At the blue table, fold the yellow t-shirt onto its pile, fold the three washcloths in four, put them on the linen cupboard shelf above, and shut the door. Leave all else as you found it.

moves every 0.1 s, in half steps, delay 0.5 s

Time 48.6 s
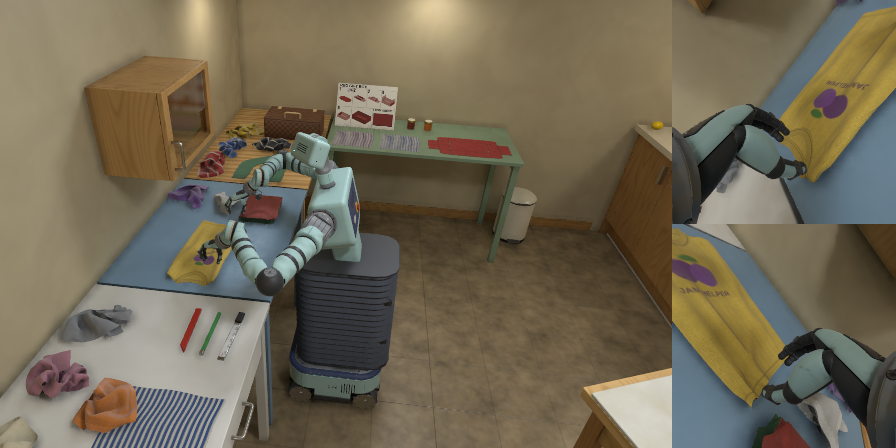C532 R400783714489599499401489494042t513512604i518567605m503567605e447749788 L392783624490599503596511474042t513488605i518433605m504433605e458748553

R500518500500500500500 L500520500500500500500
hold
R502498500
hold
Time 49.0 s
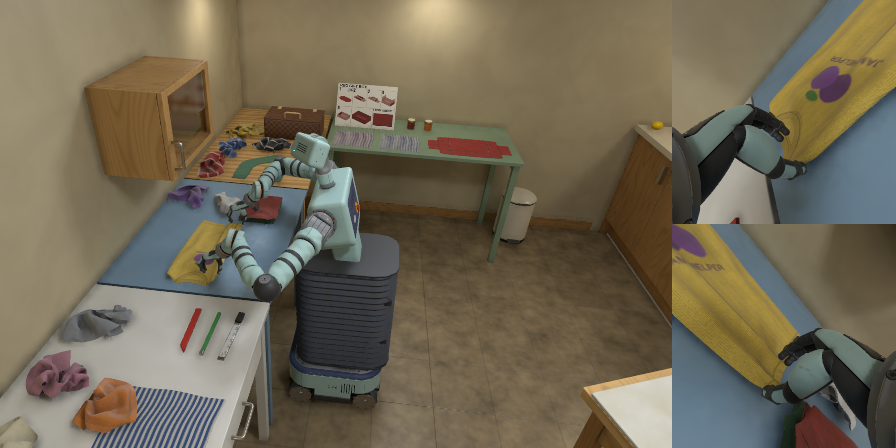C532 R400796714493600501401493509042t513512604i518567605m503567605e446756785 L391796623493600501599507489042t513488605i518433605m504433605e456757555

hold
R502498500 L502498500
R502500500
R502502500 L502500502
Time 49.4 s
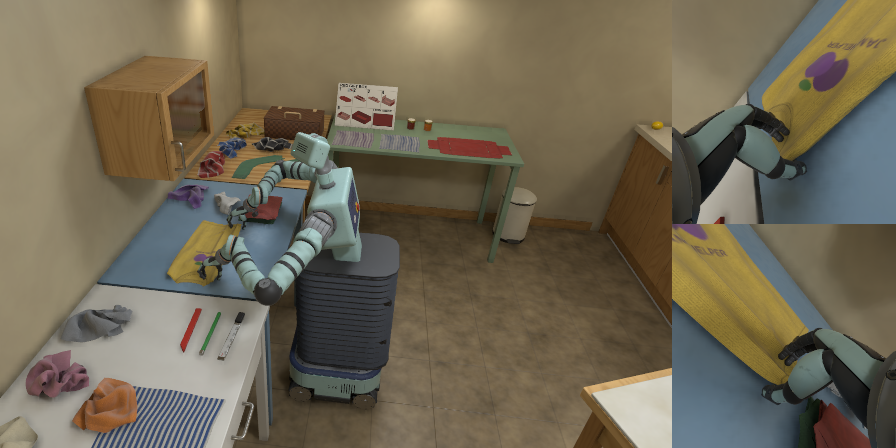C532 R400802714493600501401493510042t513512604i518567605m503567605e446760784 L390802622493600501599507490042t513488605i518433605m504433605e456761556

R502504502
R502504502
R502504500 L502498500
L502500500
R502502502
